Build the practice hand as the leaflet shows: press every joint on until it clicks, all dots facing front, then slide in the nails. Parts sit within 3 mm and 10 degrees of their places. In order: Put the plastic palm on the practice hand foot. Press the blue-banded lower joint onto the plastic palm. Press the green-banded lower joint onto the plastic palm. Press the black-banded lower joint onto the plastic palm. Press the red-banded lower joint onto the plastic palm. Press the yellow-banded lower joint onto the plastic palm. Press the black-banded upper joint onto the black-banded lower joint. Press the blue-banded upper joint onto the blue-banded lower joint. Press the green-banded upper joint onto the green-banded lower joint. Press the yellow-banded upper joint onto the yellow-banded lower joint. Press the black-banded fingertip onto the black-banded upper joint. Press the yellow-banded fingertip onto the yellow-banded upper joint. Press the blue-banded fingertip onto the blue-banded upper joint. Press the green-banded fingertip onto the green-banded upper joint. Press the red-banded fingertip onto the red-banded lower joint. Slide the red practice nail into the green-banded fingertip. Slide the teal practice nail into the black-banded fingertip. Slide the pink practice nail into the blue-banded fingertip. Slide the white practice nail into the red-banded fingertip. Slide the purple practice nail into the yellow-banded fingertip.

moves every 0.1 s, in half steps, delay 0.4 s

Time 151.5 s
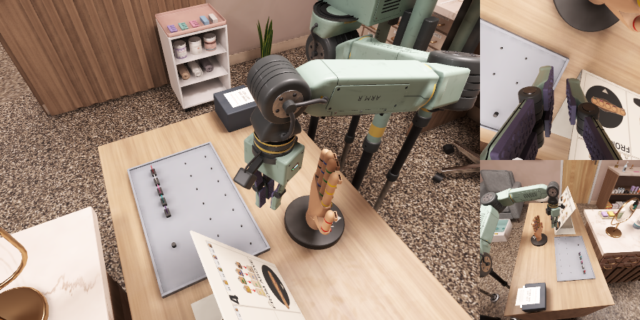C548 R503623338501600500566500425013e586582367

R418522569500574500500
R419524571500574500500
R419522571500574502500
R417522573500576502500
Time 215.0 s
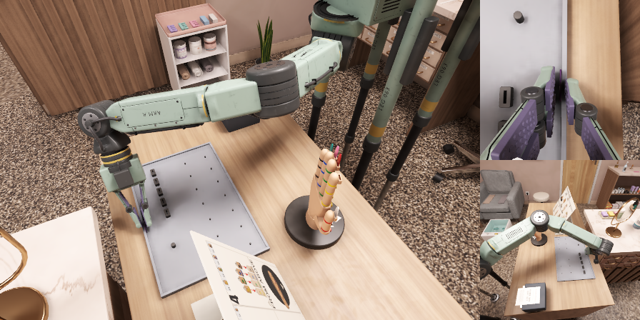C548 R435656348521586454409500459010e511587375

R500500500
hold
hold
hold
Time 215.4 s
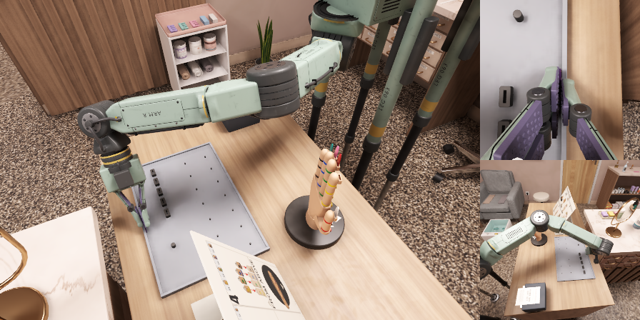C548 R435656348521587455409500459001e511588375

R500480500
R500462502500496502500
R495460511493476511500
R492476523485454521500
R490488535478440530500
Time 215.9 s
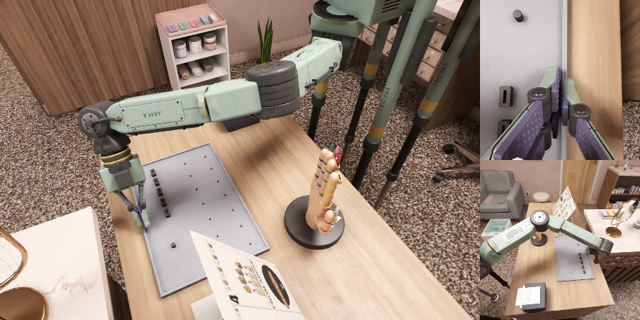C548 R435656348521587455409500459001e511587375

R489492538476436533500
R489492536475432535500
R489494538477432538500
R489494538477434538500
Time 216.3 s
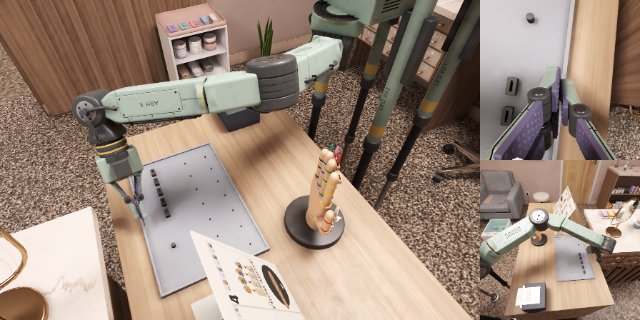C548 R434650350521586454417491445001e510584376

R489494538474434539500e480506514
R489494536474434539500
R489494538474434541500
R491494539474436541500
